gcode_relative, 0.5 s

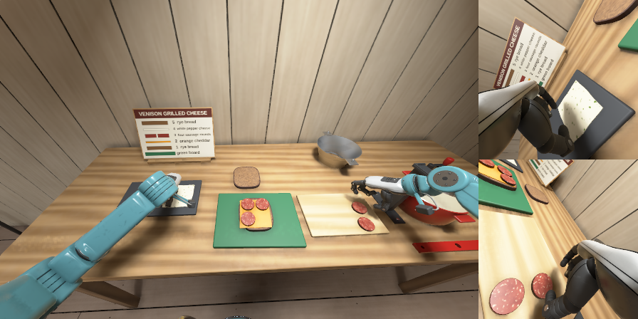R 538 -393 61, 1 1 -100, 77 64 1, 35, tips 15 13 111, 15 81 112, 6 44 74. L 464 310 61, 1 34 -94, -98 -18 -7, 24, tips 16 -20 107, 16 -74 108, 6 -44 74. Base. Camera 138 12 553, 75 10 -66, 14 -99 0

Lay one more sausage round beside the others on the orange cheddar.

T1 G91 G1 X-0.4 Y-1.7 Z-44.9 A0.0 B0.0 C0.0 S34.5
T2 G91 G1 X0.0 Y0.0 Z0.0 A0.0 B0.0 C0.0 S23.9
